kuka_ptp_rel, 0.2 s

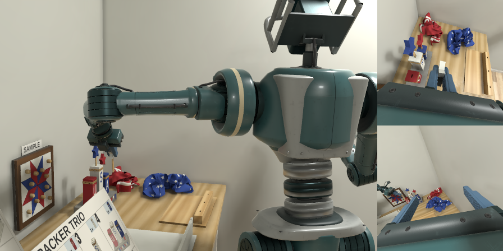R joints 26 19 2 101 80 -62 142, 573 -163 366, 61 79 -7, 78 -62 -10, 110. L joints 101 92 -115 92 -65 38 -38, 478 502 235, 63 -27 -73, -39 -92 1, 12. Torso joints 494. Base. Camera -960 571 582, 96 -23 -17, -23 -97 3

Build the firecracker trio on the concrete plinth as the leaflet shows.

L: PTP_REL {A1 -0.82, A2 -1.34, A3 0.30, A4 -7.94, A5 8.54, A6 2.52, A7 -9.74}
L: GRIP(6.8)
